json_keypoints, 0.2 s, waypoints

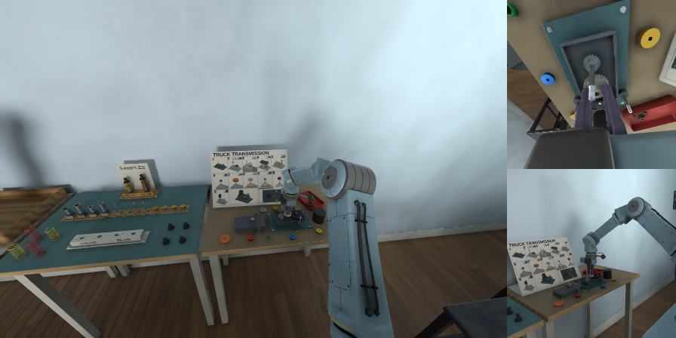R 653 -63 873, 0 0 -100, 100 1 0, 14. Camera 30 175 1488, 86 -10 -51, -11 -99 0
{"arm": {"points": [653.2, -63.6, 993.0, 635.7, -63.5, 873.1, 670.1, -63.3, 873.0]}}

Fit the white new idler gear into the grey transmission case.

{"arm": {"points": [653.1, -64.3, 984.0, 642.8, -64.4, 864.1, 662.8, -64.3, 864.0]}}
